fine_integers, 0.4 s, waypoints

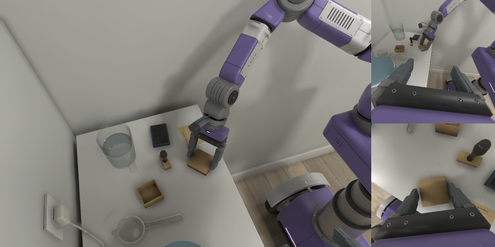R 547 -216 22, 36 30 -88, 63 -77 0, 75. L 466 133 231, 2 -90 -43, -100 1 -6, 94. Camera 696 192 736, -15 -61 -78, -95 30 -4
54733,-21623,2245,-27284,-9738,-6757,7515,46584,13343,23096,15037,-15842,10135,9400

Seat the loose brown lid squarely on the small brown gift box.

54731,-21653,2001,-27292,-9746,-6760,6915,46576,13362,23106,15035,-15842,10139,9400
